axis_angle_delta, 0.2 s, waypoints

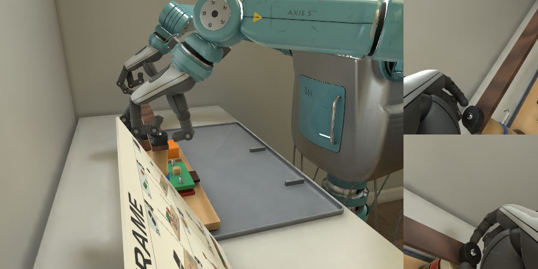R 652 -107 187, 0 1 -100, 95 -31 0, 19, tips 16 23 107, 19 69 108, 6 45 63. L 652 236 188, 0 -1 -100, -94 34 0, 29, tips 16 -17 107, 16 -77 108, 7 -44 74. Base. Camera 708 698 384, -26 -89 -37, -96 28 -1

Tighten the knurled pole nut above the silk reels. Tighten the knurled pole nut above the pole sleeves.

right position: 0.0 0.0 0.0; gripper: 2.9; thumb: -0.1 -0.6 0.0; index: -0.2 0.9 -0.1; middle: 0.0 -0.2 0.7
left position: 0.0 0.0 0.0; gripper: 2.9; thumb: 0.0 0.0 0.0; index: 0.0 0.0 0.0; middle: 0.0 0.0 0.0
base: 0.0 0.0 0.0
